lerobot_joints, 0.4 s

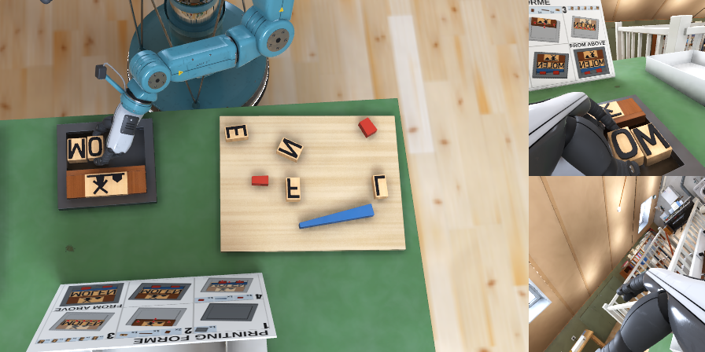R joints 68 3 -33 118 -1 -86 121, 550 -9 529, 64 77 1, 77 -64 1, 96, tips 15 -12 123, 21 106 124, 4 106 125. L joints 28 12 -37 95 -2 -62 85, 568 61 31, 30 -53 -79, -87 -50 0, 30, tips 15 -16 124, 15 -75 125, 7 -45 63. Torso joints 351. Base. Camera 906 518 1492, -29 -7 -96, -42 91 6
{"right_j1.pos": 68.3, "right_j2.pos": 3.2, "right_j3.pos": -33.3, "right_j4.pos": 117.8, "right_j5.pos": -0.8, "right_j6.pos": -85.5, "right_j7.pos": 120.7, "right_grip.pos": 100, "right_thumb_x.pos": 15.0, "right_thumb_y.pos": -12.0, "right_thumb_z.pos": 123.1, "right_index_x.pos": 21.2, "right_index_y.pos": 105.6, "right_index_z.pos": 124.2, "right_middle_x.pos": 4.1, "right_middle_y.pos": 106.3, "right_middle_z.pos": 125.3, "left_j1.pos": 28.4, "left_j2.pos": 12.0, "left_j3.pos": -37.1, "left_j4.pos": 95.1, "left_j5.pos": -2.2, "left_j6.pos": -62.0, "left_j7.pos": 85.2, "left_grip.pos": 31, "left_thumb_x.pos": 15.1, "left_thumb_y.pos": -15.6, "left_thumb_z.pos": 124.3, "left_index_x.pos": 14.9, "left_index_y.pos": -75.1, "left_index_z.pos": 125.2, "left_middle_x.pos": 6.5, "left_middle_y.pos": -45.1, "left_middle_z.pos": 62.8, "t1.pos": 351.0, "forward.pos": 0.0, "left.pos": 0.0, "turn_left.pos": 0.0}

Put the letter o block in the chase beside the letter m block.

{"right_j1.pos": 68.4, "right_j2.pos": 3.2, "right_j3.pos": -33.3, "right_j4.pos": 117.8, "right_j5.pos": -0.8, "right_j6.pos": -85.5, "right_j7.pos": 120.7, "right_grip.pos": 100, "right_thumb_x.pos": 15.0, "right_thumb_y.pos": -12.0, "right_thumb_z.pos": 123.1, "right_index_x.pos": 21.2, "right_index_y.pos": 105.6, "right_index_z.pos": 124.3, "right_middle_x.pos": 4.0, "right_middle_y.pos": 106.3, "right_middle_z.pos": 125.3, "left_j1.pos": 27.8, "left_j2.pos": 11.7, "left_j3.pos": -37.1, "left_j4.pos": 93.6, "left_j5.pos": -2.9, "left_j6.pos": -60.2, "left_j7.pos": 85.5, "left_grip.pos": 15, "left_thumb_x.pos": 15.3, "left_thumb_y.pos": -29.3, "left_thumb_z.pos": 122.3, "left_index_x.pos": 16.4, "left_index_y.pos": -61.5, "left_index_z.pos": 122.6, "left_middle_x.pos": 6.5, "left_middle_y.pos": -45.1, "left_middle_z.pos": 62.7, "t1.pos": 351.0, "forward.pos": 0.0, "left.pos": 0.1, "turn_left.pos": 0.0}
